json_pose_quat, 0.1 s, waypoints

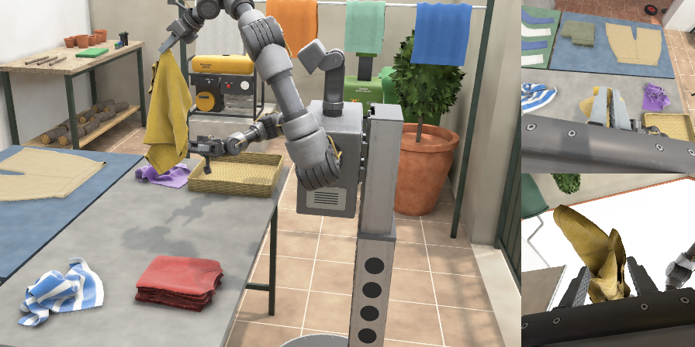R 534 -81 287, 11 94 34, -99 12 0, 56. L 583 12 638, 73 -9 -68, -15 -99 -3, 6. Base. Camera -21 1690 923, 16 -92 -37, -98 -18 1
{"right": {"position": [0.534, -0.081, 0.287], "rotation": [0.612, -0.383, 0.430, 0.542], "gripper": 0.056}, "left": {"position": [0.583, 0.012, 0.638], "rotation": [0.018, 0.913, -0.076, 0.399], "gripper": 0.006}, "base": [0.000, 0.000, 0.000]}

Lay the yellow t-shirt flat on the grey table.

{"right": {"position": [0.537, -0.040, 0.306], "rotation": [0.612, -0.378, 0.420, 0.553]}, "left": {"position": [0.582, 0.012, 0.638], "rotation": [0.020, 0.912, -0.083, 0.402], "gripper": 0.007}}
